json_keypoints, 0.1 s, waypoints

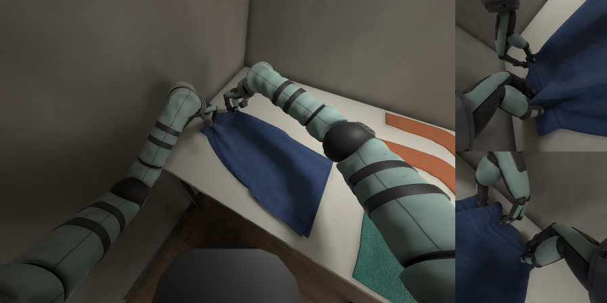R 697 -15 794, 0 0 -100, 65 76 0, 4, tips 13 27 105, 18 43 106, 3 43 107. L 633 63 785, 0 0 -100, -88 48 0, 29, tips 13 -19 105, 18 -60 106, 4 -61 105. Base. Head 0 42. Camera 214 0 1233, 54 0 -84, 0 -100 0
{"right": {"points": [696.4, -15.5, 914.0, 689.1, -24.5, 794.0, 704.7, -6.1, 794.1], "thumb": [12.6, 26.6, 105.1], "index": [18.3, 43.3, 105.6], "middle": [3.3, 43.4, 107.0]}, "left": {"points": [632.2, 62.4, 905.0, 610.9, 74.5, 785.0, 654.1, 51.2, 785.0], "thumb": [12.6, -19.1, 104.9], "index": [17.9, -60.2, 106.3], "middle": [3.6, -61.4, 105.5]}, "base": [0.0, 0.0, 0.000], "head": [-0.001, 0.732]}

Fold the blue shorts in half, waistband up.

{"right": {"points": [696.1, -15.2, 914.8, 690.0, -22.8, 794.8, 703.1, -7.4, 794.9], "thumb": [16.4, 62.1, 87.9], "index": [15.3, 23.3, 94.5], "middle": [4.8, 29.4, 99.3]}, "left": {"points": [629.2, 64.3, 903.7, 600.8, 80.0, 783.6, 658.7, 49.4, 783.8], "thumb": [12.7, -9.9, 104.8], "index": [17.9, -68.2, 105.9], "middle": [3.5, -68.4, 105.3]}, "base": [0.3, -0.1, 0.000], "head": [-0.002, 0.729]}
